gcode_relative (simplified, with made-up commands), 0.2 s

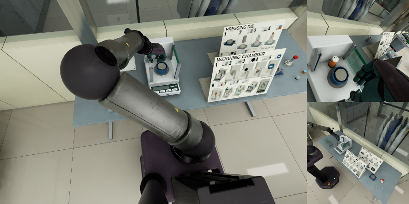R 537 53 248, 3 -2 -100, 50 -87 3, 21, tips 15 29 125, 21 65 126, 4 65 125, -12 65 121, -28 67 109. Base. Camera 2 146 846, 42 -7 -91, -16 -99 0

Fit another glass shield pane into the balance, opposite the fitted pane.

G91 G1 X-6.5 Y17.1 Z1.0 A-0.5 B0.1 C8.0 S20.5
